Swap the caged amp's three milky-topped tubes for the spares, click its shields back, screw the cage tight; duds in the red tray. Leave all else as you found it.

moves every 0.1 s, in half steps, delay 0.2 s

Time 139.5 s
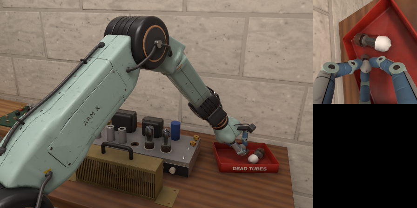C522 R573623456561574528433567469013t500487644i514509647m488507646e490522387

hold
Rt500516491i474484482m526488483
Rt500499500i499500500m501500500
Rt500498500i501501500m498501500
Rt500497500i502502500m497502500
Rt500493500i505503499m493504499
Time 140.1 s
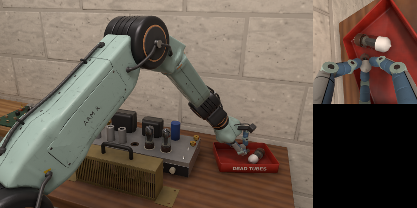C522 R574623456561574528433567469016t500485645i516509647m487508647e490522387

Rt500491501i505503499m492505500
Rt500495501i504502499m494503500
Ri501500500m498501500
R500480500t500500501
R499446499
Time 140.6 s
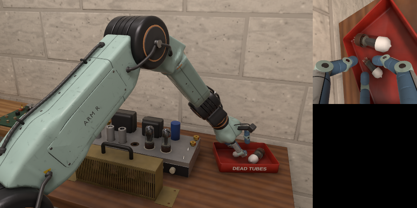C522 R574623456561574528433567469032t500476646i521513646m479512646e490522387

R482418500500504503500
R456406501502510507500
R427416504503516511500
R401436506502522515500
R387456507501526517500
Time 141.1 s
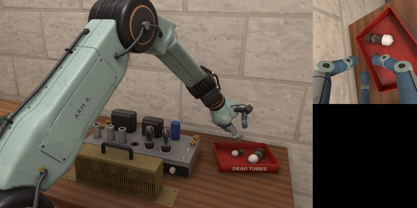C522 R565603457559576525428564475032t500476647i521512647m479512646e481510381

R380468508502528518500
R377476506502528518500
R377480506502528518500
R376484507504530520500
R377490506504530520500
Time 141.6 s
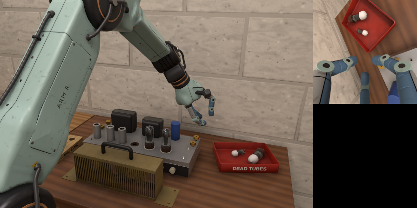C522 R533594458552584514415553496032t500476647i521512647m479512646e467502379

R376492507502528518500
R379494507502528518500
R376496507504530520500
R376498507504530520500
R377498506502528518500
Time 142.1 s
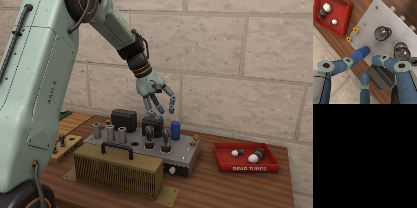C522 R499591460540592505410538522032t500476647i521512647m479512646e457499378

R376500507504528520500
R377502509504530520500
R376506507504530520500
R377508506502530518500
R377510506502528518500
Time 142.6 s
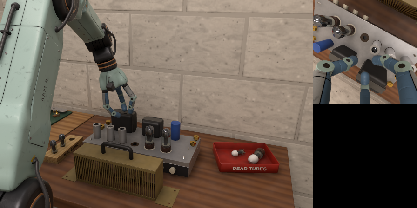C522 R465591461525597500414522546032t500476647i521512647m479512646e449499380

R376514507504528520500
R379522507504528520500
R381532507504528520500
R384542507504528517500
R403556504502524515500
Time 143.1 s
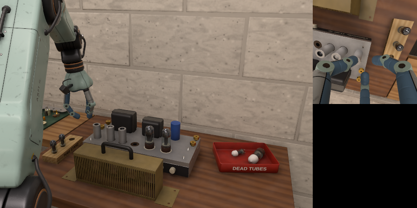C522 R432596463508600499427507568032t500476647i521512647m479512646e441501383

R429572504502516513500
R462564504502510507500
R487532502
hold
hold
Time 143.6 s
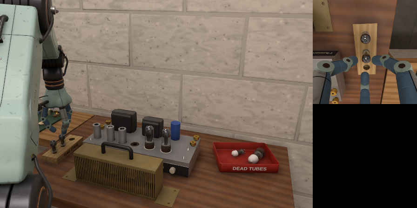C522 R416610463501600500436501577032t500476647i521512647m479512646e436506388

hold
R500518503
R499534504
R499536504
R499528501
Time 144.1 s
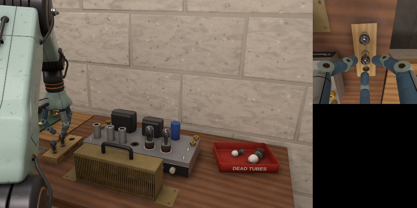C522 R416612464500600500436500577032t500476647i521512647m479512646e435507389

R501516499
hold
R500500500
hold
Rt500505500i496498500m503498500
hold
Rt500505500i495498500m503498501
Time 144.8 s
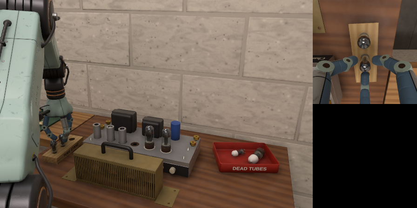C522 R415617464500600500436500577032t500476647i521512647m479512646e435509392

Rt500505500i495497500m504498500
Rt500505500i496497500m504498500
Rt500505500i495497500m505497500
Rt500501500i499499500m501500500
Rt500512494i485491491m514492492
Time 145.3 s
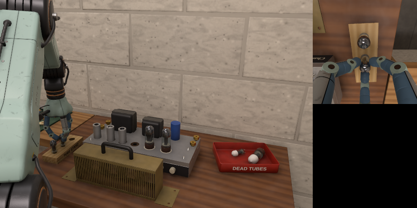C522 R415617464500600500436500577019t500484647i515509647m484509647e435509392

Rt500523486i472484479m527484480
Rt500530479i464479467m535479469
Ri465480469m534480470
Rt500523486i470483477m529483478
R500494500t500519488i474485481m525485482
